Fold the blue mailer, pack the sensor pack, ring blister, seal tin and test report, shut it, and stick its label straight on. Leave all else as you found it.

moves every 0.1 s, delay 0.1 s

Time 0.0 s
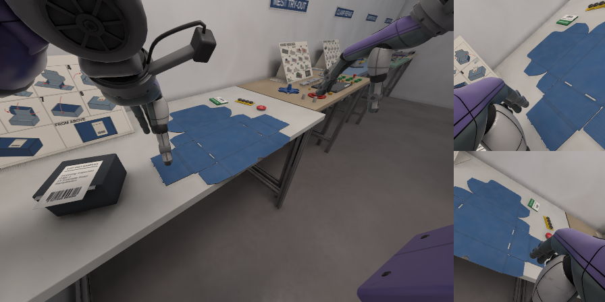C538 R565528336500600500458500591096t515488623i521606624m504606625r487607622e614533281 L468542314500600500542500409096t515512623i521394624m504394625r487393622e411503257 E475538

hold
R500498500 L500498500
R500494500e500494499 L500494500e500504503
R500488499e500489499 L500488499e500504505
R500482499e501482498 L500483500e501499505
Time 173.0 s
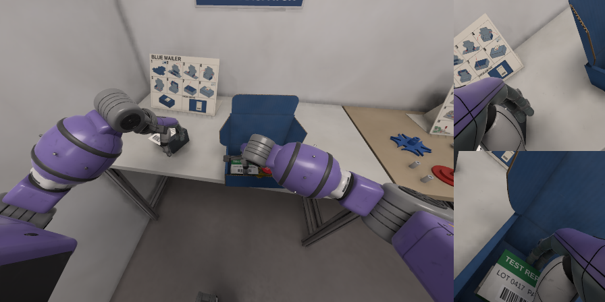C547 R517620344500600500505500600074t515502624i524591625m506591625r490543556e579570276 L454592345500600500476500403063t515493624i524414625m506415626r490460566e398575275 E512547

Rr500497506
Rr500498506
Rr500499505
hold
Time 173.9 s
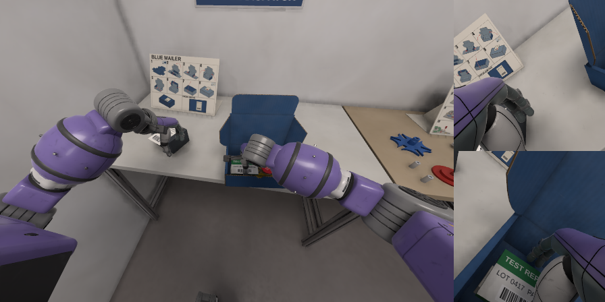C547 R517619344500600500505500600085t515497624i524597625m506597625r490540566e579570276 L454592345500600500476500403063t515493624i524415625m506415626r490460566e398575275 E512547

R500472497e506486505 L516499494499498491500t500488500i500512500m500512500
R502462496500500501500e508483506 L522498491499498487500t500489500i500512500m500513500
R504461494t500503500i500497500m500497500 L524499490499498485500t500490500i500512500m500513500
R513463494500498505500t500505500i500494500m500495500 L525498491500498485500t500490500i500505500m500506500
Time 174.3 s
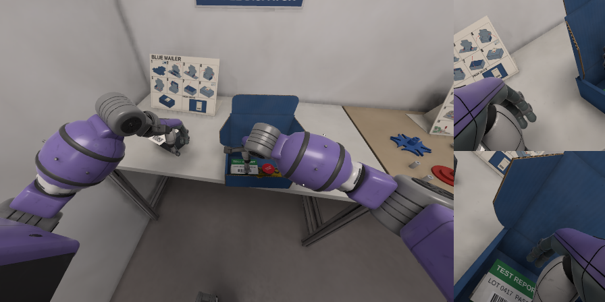C547 R518608342499600500505500600085t515497624i524597625m506597625r490540566e581566278 L462592342514599499478502402037t515480625i524428625m506429626r490460566e399578274 E512547

R523466493500497508500t500505500m500495500 L525498491500497484500t500492500i500505500m500505500
R535469491500496512500t500505500i500496500m500495500 L528499489499497483500t500498499m500503499
R541467490500495515500t500505500i500497500m500498500 L531499488499497482500t501495498i500507499m500506498r500500498
R545467489500494516500t500502500i500498500m500498500e546483460 L532499488499497481500t500499500i500501500m500501500r500501500
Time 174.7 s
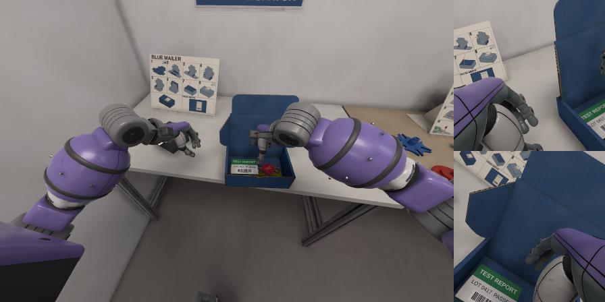C547 R528593339486599501500499600072t515503624i524590625m506591625r490540566e593561272 L474591338537593499483506402022t515473624i524435625m506436625r490460566e404584270 E512547

R545469489500494517500 L532499488499497481500t500494499i500502499m500502499r500500499
R547473489499494517500 L532499488499497480500t501490498i499503499m500503499r500500497
R548480488499494517500 L533500487499497480500t500502500i500499500m500498500r500500501
R550485488500494518500 L533500487499497480500t500504501r500500502
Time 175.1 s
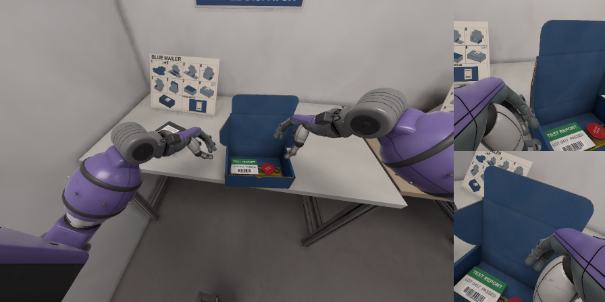C547 R546581334464593498492499600070t515505624i524589625m506589625r490540566e610554255 L488590333561579500489508401011t516465622i523439624m506440624r490460563e411593263 E512547

R550491488500493519500 L532500487499497481500t499506502
R551496488500493519500 L524499491500498486500
R549499489500494518500 L514500495500499492500
R544500490500495516500
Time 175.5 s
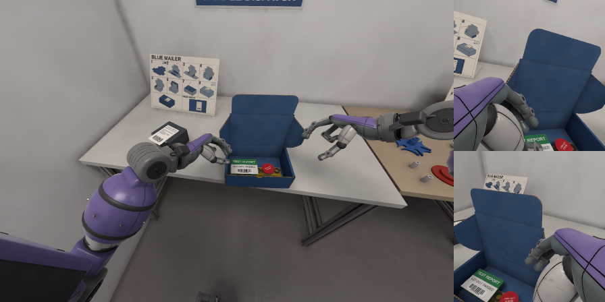C547 R566577329441581494483495598070t515505624i524589625m506589625r490540566e618552238 L500589329578563501495509401020t515471624i524436625m506436625r490460566e421601254 E512547

R535501492500495514500
R519501495500497508500
hold
L500500500
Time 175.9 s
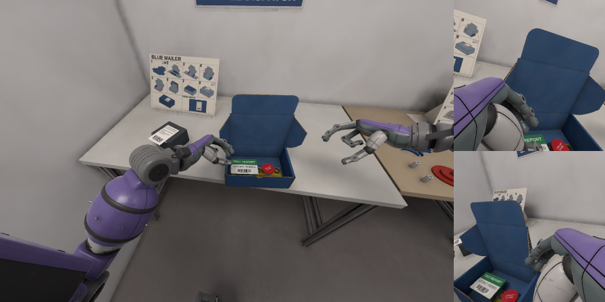C547 R577577326429570492479491597070t515505624i524589625m506589625r490540566e618553233 L501589328579562501495509401020t515471624i524436625m506436625r490460566e422602252 E512547

R499500500500500500500
hold
hold
Le482491507
Le465479516
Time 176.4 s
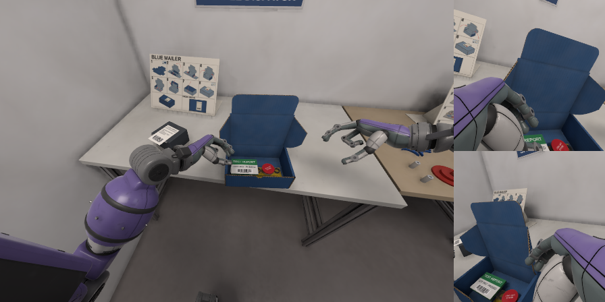C547 R577577326429570492479491597070t515505624i524589625m506589625r490540566e618553233 L501589328579562501495509401020t515471624i524436625m506436625r490460566e422602252 E512547

Le457471521
L500500501e460468522
Le466467521
Le470466521
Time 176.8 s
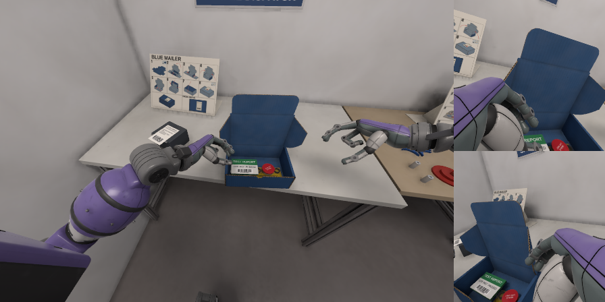C547 R577577326429570491479491597070t515505624i524589625m506589625r490540566e619553233 L501589328579562501495509401020t515471624i524436625m506436625r490460566e407591260 E512547

Le475467520
Le479468520
Le482468519
Le485469518
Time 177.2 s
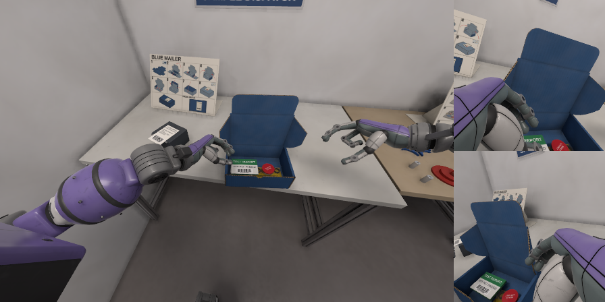C547 R577577326429570491479491597070t515505624i524589625m506589625r490540566e618553233 L501589328579562501495509401020t515471624i524436625m506436625r490460566e397578269 E512547

L500499500e489470517
Le491473515
hold
hold
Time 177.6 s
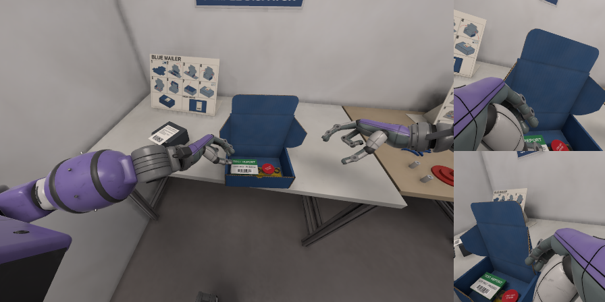C547 R577577326429570492479491597070t515505624i524589625m506589625r490540566e618553233 L501589328579562501495509401020t515471624i524436625m506436625r490460566e392566276 E512547

hold
R500493507499501503500 L510498502501497496500e508511502
R500487516497503507500 L520496505502493492500
R499482522496504509500 L528495507502490488500
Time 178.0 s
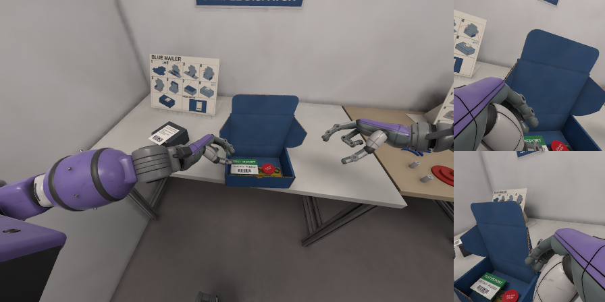C547 R577576327428569491480491598070t515505624i524589625m506589625r490540566e618554234 L502588329580560503496509401020t515471624i524436625m506436625r490460566e393566277 E512547

R499480525496505510500 L532494508502488487500
R499479526496505511500 L534494508502488486500
R498479526496506511500 L534494508502488486500e549544491
R498479526496506511500 L535494509503487486500e553540489
